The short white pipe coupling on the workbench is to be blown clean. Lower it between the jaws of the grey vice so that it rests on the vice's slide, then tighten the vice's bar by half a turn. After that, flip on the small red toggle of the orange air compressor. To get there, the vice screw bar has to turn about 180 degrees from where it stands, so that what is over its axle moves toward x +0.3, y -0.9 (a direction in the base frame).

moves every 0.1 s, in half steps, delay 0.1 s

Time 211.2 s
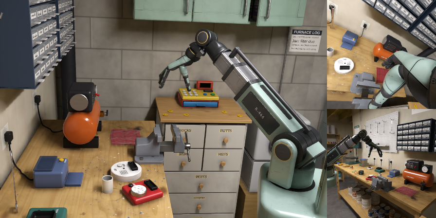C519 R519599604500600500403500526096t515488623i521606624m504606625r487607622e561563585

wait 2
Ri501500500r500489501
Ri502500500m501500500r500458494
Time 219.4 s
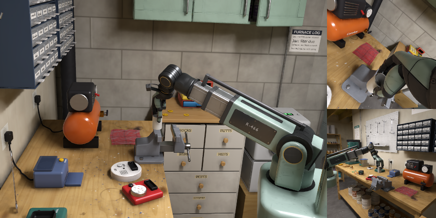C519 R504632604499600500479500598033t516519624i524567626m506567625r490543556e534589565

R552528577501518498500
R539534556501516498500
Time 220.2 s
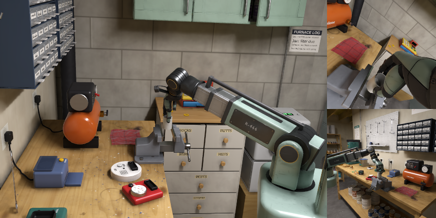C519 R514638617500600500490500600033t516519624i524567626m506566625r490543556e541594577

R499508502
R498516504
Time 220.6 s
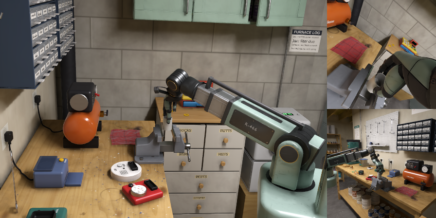C519 R514640618500600500491500600033t516519624i524567626m506566625r490543556e541595577

R500536500
R500544500
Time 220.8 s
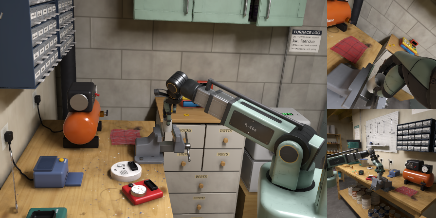C519 R514643618500600500491500600033t516519624i524567626m506566625r490543556e541597577

R500550500
R497554501
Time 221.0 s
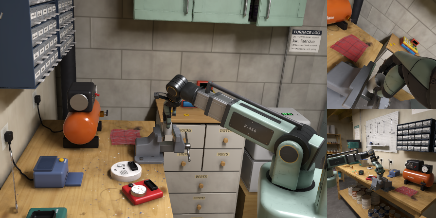C519 R514646618500600500491500600033t516519624i524567626m506566625r490543556e541600577

R497550501
R498544499
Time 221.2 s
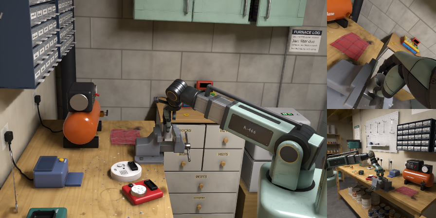C519 R514651618500600500491499600033t516519624i524567626m506566625r490543556e541604576

R500534500
R500524500
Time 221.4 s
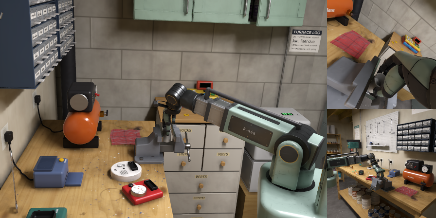C519 R514655618500600500491500600033t516519624i524567626m506566625r490543556e541607576

R500514500
hold
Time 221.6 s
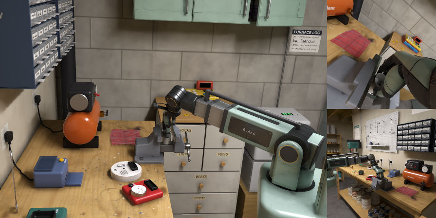C519 R514656618500600501491499600033t516519624i524567626m506566625r490543556e541609576

hold
hold
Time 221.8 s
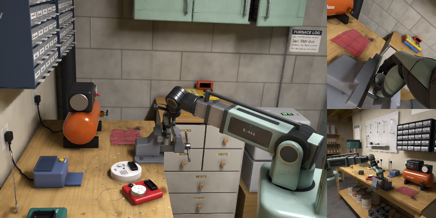C519 R514657618500600501491499600034t516518624i524567626m507567625r490543556e541610576

Rt501512498i499494498m500495498
Rt499500500i500499500m500499500
Rt500499500i500501500m500501500
hold
Rt501500500i500501500m500501500
Ri500501500m500501500
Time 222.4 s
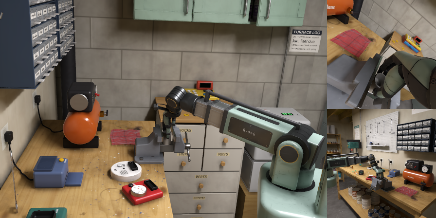C519 R514657618500600500491499600037t516516624i524569626m507568625r490543556e541610576

Rt500496500i500505500m500506500
Rt499494500i500510500m500510500r500498504
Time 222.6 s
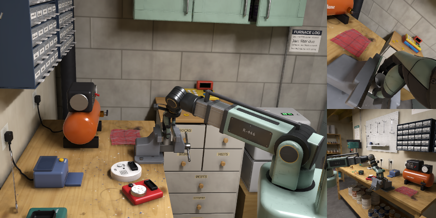C519 R514657618500600500491500600038t517516625i524570626m507569625r490543556e541610576

Rt499496500i500508500r500497507
Rt499500500r500497507
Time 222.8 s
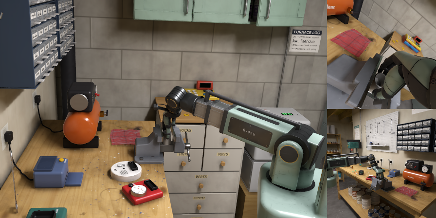C519 R514657618500600500491499600049t516512625i524576626m507576625r490542558e541610576

Rt499503500r500499505
Rt499503500r500500503
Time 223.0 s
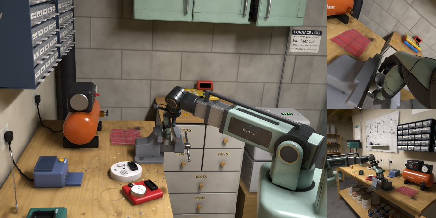C519 R514657618500600500491499600051t516512625i524578626m507578625r490540563e541610576

hold
Rt500501500r500500501
Rt500501500r500500501
hold
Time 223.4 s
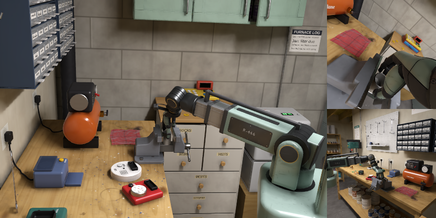C519 R514657618500600500491499600048t515515625i524578626m507578625r490540566e541610576

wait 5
R498480499t500503500i499495500m500496500
R500458500t500505500i499494500m500495500
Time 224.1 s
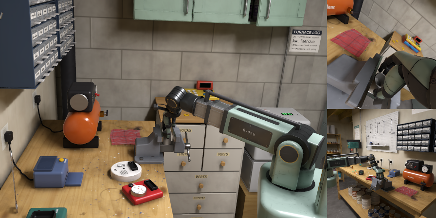C519 R514657618500600500491499600048t515515625i524578626m507578625r490540566e541610576

R511436505500502500500t500505500i500494500m500495500
R526428511501504503500t500505500i500494500m500495500
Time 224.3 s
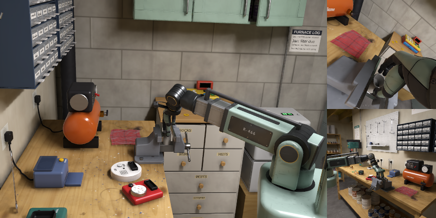C519 R514653618500600500491500600040t515518625i523573626m507574625r490540566e541608576

R551442522499504506500t500504500i500493500m500495500
R573466532501504509500t500504500i500493500m500495500
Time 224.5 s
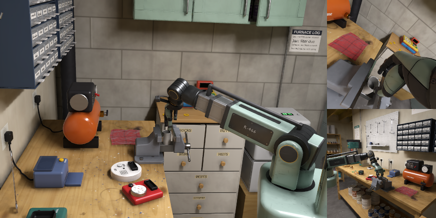C519 R517647619499600501492499600034t515521625i524570626m507571625r490540566e542603577

R588494538501504509500t500505500i500493500m500495500
R590514539502506510500t500505500i500493500m500495500
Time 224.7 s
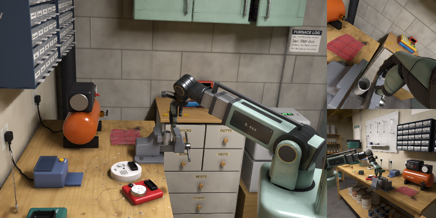C519 R523645621496600500493499600028t515524625i524565626m507568625r490540566e548600578

R580532537502506510500t500505500i500493500m500495500
R566544533502506510500t500505500i500493500m500495500
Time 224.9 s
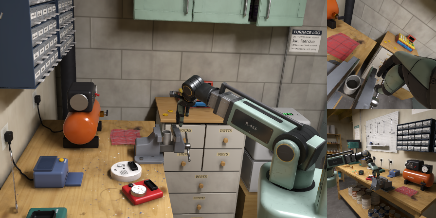C519 R529646624494600501494499600023t515526625i524562626m507566625r490540566e555601580

R546554529501504509500t500505500i500493499m500495500
R527556523501504507500t500505500i500493499m500495500
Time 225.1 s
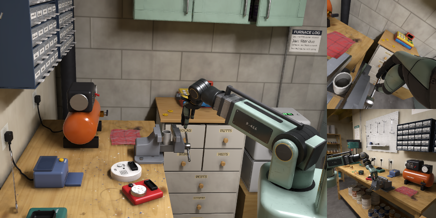C519 R536650627490599501496498600014t515530625i524556626m507562625r490540566e561604581

R511552516t500506500m500495500
R499544508500502504500t500506500m500495500
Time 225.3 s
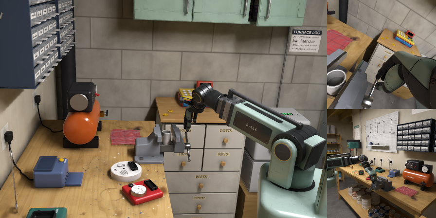C519 R538655629488599502497498600007t515533625i524552625m507558626r490540566e565608582

R496528505t500506500m500494500
Rt500506500m500494500
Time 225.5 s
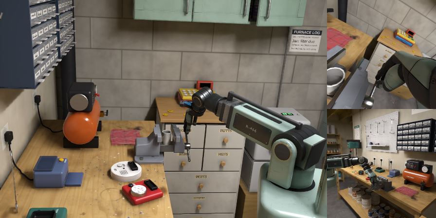C519 R538659630487599502497498600001t515537625i524551625m507555626r490540566e565611583

Rm500498499
Rt500507497i499497499m499497498r500500499
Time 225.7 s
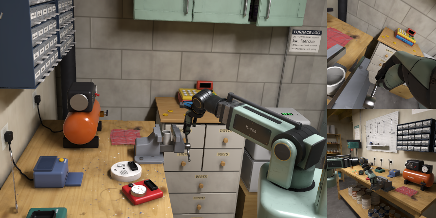C519 R538660630486599502498498600000t515540625i524551625m507551626r490540566e565613583

Rt501514495i498493498m499494497r500500497
Rt501514494
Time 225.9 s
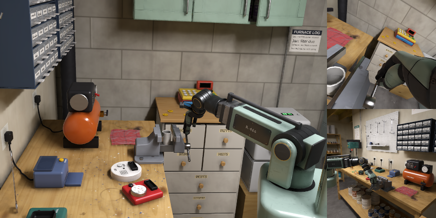C519 R538660630486599502498498600000t515542624i524551625m506551625r490540565e565613583

R499508506498500499500t500503499i499497499m500498500r500500497
R498520514494500499500i499498499m500499500r500500497
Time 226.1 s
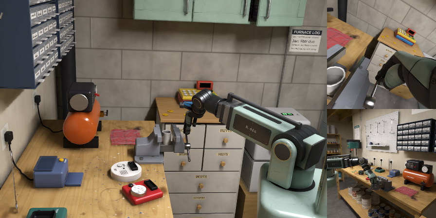C519 R538660630486599502498498600000t515543624i524550626m506550625r490540563e565613583

R497534523487500501500r500500497
R494544528481498503500i500498499r500501498
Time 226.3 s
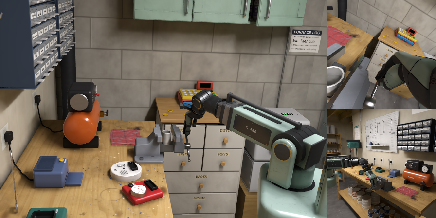C519 R538662631487599500498500600000t515542624i523550625m506550625r490540561e565614584

R495550526475498502500
R495558522471498503500t501511496i499495498m500497498r500501500
